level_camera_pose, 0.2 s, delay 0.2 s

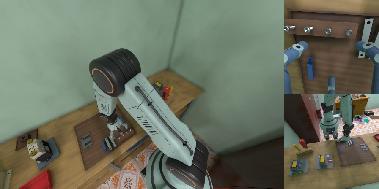R -182 714 296, 5 100 4, -98 5 -17, 109, tips 0 -63 147, 54 31 146, -54 31 147. Base. Camera 768, 0 73 68, 100 0 0
R454678324505600504402505483109t500500500i500500500m500500500 B500500500

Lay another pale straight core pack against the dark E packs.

R451680312503600502423504437109
